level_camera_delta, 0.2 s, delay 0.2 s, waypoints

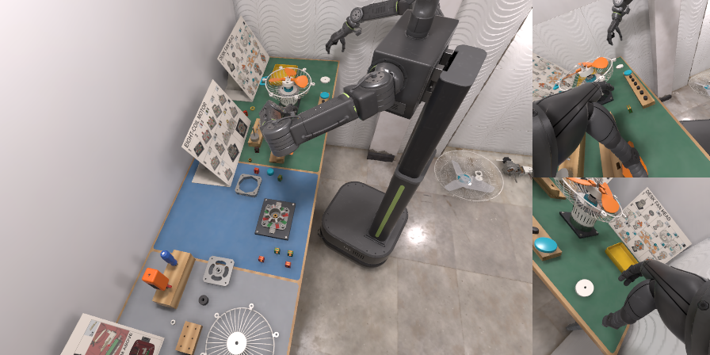R 290 968 1485, -1 100 0, -100 -1 0, 64, tips 12 1 105, 20 78 105, 5 78 105, -8 34 56, -18 33 51. L 38 959 958, 39 92 -3, -18 4 -98, 81, tips 11 31 90, 18 -111 90, 4 -111 91, -11 -107 91, -25 -102 73. Base. Camera 1127, -8 82 57, 100 9 0

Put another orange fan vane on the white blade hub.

R499499500500501500501t500499500i500499500m500500500r500501499l500501500 L500515495500505514500t501487509i500515510m500514510r500510507l502508508 B500500500
